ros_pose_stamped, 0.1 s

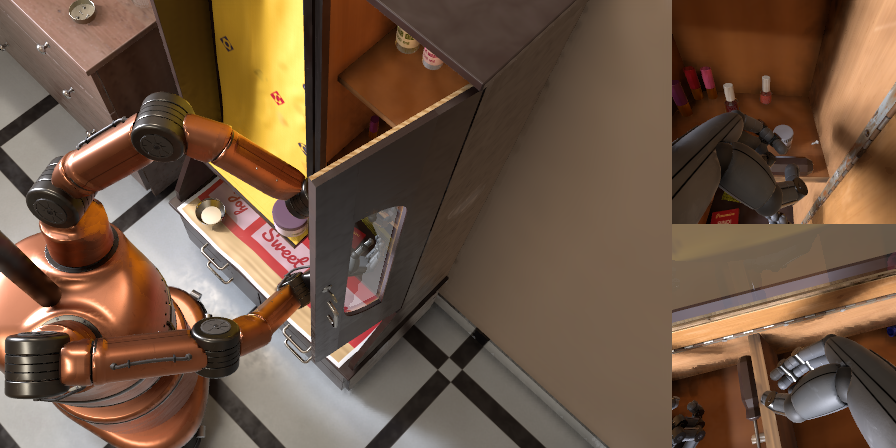R 667 129 910, 42 47 78, 88 0 -47, 13, tips 12 27 104, 18 52 105, 3 52 105, -11 53 103. L 698 145 1026, 66 -42 -63, -43 -89 15, 7, tips 15 -25 91, 15 -54 92, 6 -36 62, -8 -34 56. Camera 537 -463 2425, 3 39 -92, 100 -1 3
right_pose: {position: {x: 0.6674, y: 0.1290, z: 0.9104}, orientation: {x: -0.333, y: 0.003, z: -0.624, w: 0.707}}
right_gripper: {position: 0.0128}
right_thumb: {thumb_x: 0.0123, thumb_y: 0.0269, thumb_z: 0.1043}
right_index: {index_x: 0.0177, index_y: 0.0522, index_z: 0.1053}
right_middle: {middle_x: 0.0034, middle_y: 0.0523, middle_z: 0.1055}
right_ring: {ring_x: -0.0105, ring_y: 0.0531, ring_z: 0.1025}
left_pose: {position: {x: 0.6978, y: 0.1446, z: 1.0262}, orientation: {x: 0.887, y: -0.169, z: 0.400, w: 0.160}}
left_gripper: {position: 0.0070}
left_thumb: {thumb_x: 0.0146, thumb_y: -0.0254, thumb_z: 0.0905}
left_index: {index_x: 0.0146, index_y: -0.0536, index_z: 0.0917}
left_middle: {middle_x: 0.0057, middle_y: -0.0365, middle_z: 0.0625}
left_ring: {ring_x: -0.0084, ring_y: -0.0335, ring_z: 0.0556}

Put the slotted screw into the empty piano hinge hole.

right_pose: {position: {x: 0.6676, y: 0.1290, z: 0.9102}, orientation: {x: -0.333, y: 0.003, z: -0.624, w: 0.707}}
right_thumb: {thumb_x: 0.0122, thumb_y: 0.0265, thumb_z: 0.1046}
right_index: {index_x: 0.0176, index_y: 0.0518, index_z: 0.1055}
right_ring: {ring_x: -0.0105, ring_y: 0.0530, ring_z: 0.1026}
left_pose: {position: {x: 0.7119, y: 0.1489, z: 1.0215}, orientation: {x: 0.893, y: -0.237, z: 0.355, w: 0.142}}
left_gripper: {position: 0.0072}
left_thumb: {thumb_x: 0.0144, thumb_y: -0.0256, thumb_z: 0.0909}
left_index: {index_x: 0.0151, index_y: -0.0528, index_z: 0.0919}
left_middle: {middle_x: 0.0056, middle_y: -0.0365, middle_z: 0.0626}
left_ring: {ring_x: -0.0084, ring_y: -0.0335, ring_z: 0.0550}
